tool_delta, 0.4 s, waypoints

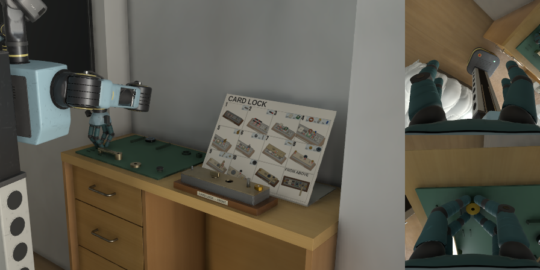R -406 589 1943, 0 100 0, 66 0 75, 4, tips 19 -10 131, 19 10 131, -19 10 131, -19 -12 132. L -721 357 1913, 0 100 0, 100 0 -8, 112, tips 19 66 131, 19 -66 131, -19 -66 131, -19 66 131. Base. Camera 613, 0 27 96, 100 0 0

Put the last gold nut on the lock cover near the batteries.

R500501500500500500496t500505499i500493498m500494498r500505498 L500500500500500500500 B500500500
